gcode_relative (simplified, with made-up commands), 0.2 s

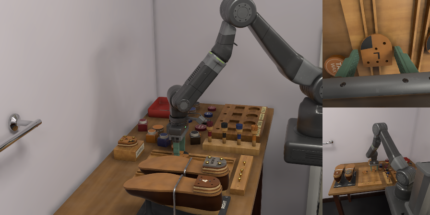R 552 181 29, 0 1 -100, 0 100 1, 65. Base. Camera 128 1652 783, 30 -89 -35, -95 -30 -4

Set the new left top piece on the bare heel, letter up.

G91 G1 X0.2 Y0.7 Z0.2 A0.0 B0.0 C0.0 S25.3
